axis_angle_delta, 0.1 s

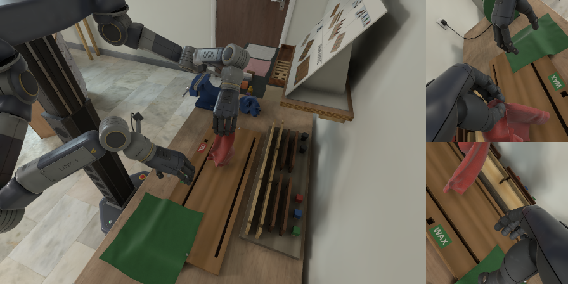R 477 -146 164, 0 0 -100, 90 43 0, 71, tips 15 4 125, 21 90 125, 4 90 125, -13 90 122, -28 92 108. L 561 39 222, 1 -9 -100, -12 99 -9, 0, tips 17 -45 121, 21 -60 125, 4 -60 124, -13 -57 121, -27 -59 109. Base. Camera 715 -454 720, -23 64 -74, 94 35 1

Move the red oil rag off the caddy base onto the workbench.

right position: 0.0 0.0 0.0; gripper: 7.1; thumb: 0.0 0.0 0.0; index: 0.0 0.0 0.0; middle: 0.0 0.0 0.0; ring: 0.0 0.0 0.0; little: 0.0 0.0 0.0
left position: -0.5 -0.4 3.5; rotation: -0.83 -0.08 0.56 2.1; thumb: 0.0 -1.0 -0.4; index: 0.0 0.9 -0.3; middle: 0.0 0.1 0.0; ring: 0.0 0.0 0.0; little: 0.0 0.0 0.0
base: 0.0 0.0 0.0
